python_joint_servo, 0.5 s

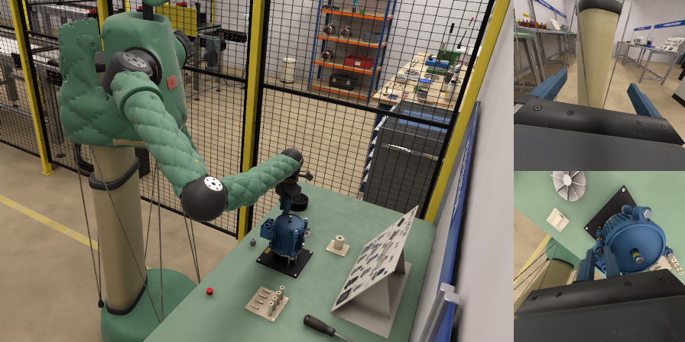R joints 63 46 -88 116 -114 82 -149, 629 -153 190, 0 0 -100, 64 -77 0, 18. L joints -53 50 -14 98 122 -89 29, -27 354 -4, -38 -92 4, -92 37 -10, 110. Torso joints 910. Base. Camera 656 -1449 1036, -10 88 -47, 99 15 7
right.servo_j([1.104, 0.810, -1.536, 2.016, -1.994, 1.434, -2.607])
right.gripper.move(0.018)
left.servo_j([-0.920, 0.872, -0.244, 1.719, 2.128, -1.546, 0.504])
left.gripper.move(0.110)
torso.move(0.910)
base.move(0.000, 0.000, 0.000)

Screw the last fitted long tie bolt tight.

right.servo_j([1.111, 0.808, -1.545, 2.016, -1.992, 1.432, -2.697])
right.gripper.move(0.000)
